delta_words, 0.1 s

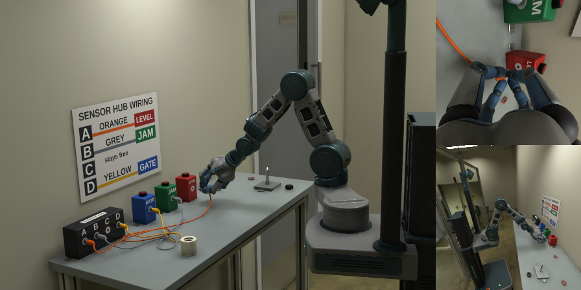R -72 616 2008, -62 68 40, -2 -52 86, 12, tips 0 -20 156, 9 0 158, 0 10 157, -18 0 155. Base. Camera 683, -1 22 97, 100 4 0

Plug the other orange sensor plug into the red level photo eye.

R left 11 down 1 away 7 tipright 1 close 12t500511494i478500486m500478486r517500491
